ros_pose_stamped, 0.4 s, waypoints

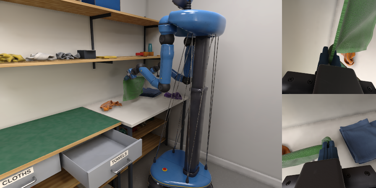R 551 -191 1099, 82 0 -58, -1 -100 0, 4. L 555 165 1102, 82 -1 -57, -57 1 -82, 7. Base. Camera -592 1381 1383, 60 -76 -25, -79 -62 1
right_pose: {position: {x: 0.5510, y: -0.1915, z: 1.0989}, orientation: {x: 0.888, y: -0.002, z: 0.461, w: 0.001}}
right_gripper: {position: 0.0037}
left_pose: {position: {x: 0.5547, y: 0.1655, z: 1.1017}, orientation: {x: -0.624, y: 0.630, z: -0.328, w: 0.327}}
left_gripper: {position: 0.0071}
base: {forward: 0.0000, left: 0.0000, turn_left: 0.000}

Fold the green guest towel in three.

right_pose: {position: {x: 0.5509, y: -0.1916, z: 1.0990}, orientation: {x: 0.887, y: -0.003, z: 0.461, w: 0.001}}
right_gripper: {position: 0.0021}
left_pose: {position: {x: 0.5548, y: 0.1654, z: 1.1018}, orientation: {x: -0.625, y: 0.628, z: -0.331, w: 0.324}}
left_gripper: {position: 0.0000}
base: {forward: -0.0001, left: 0.0002, turn_left: 0.000}
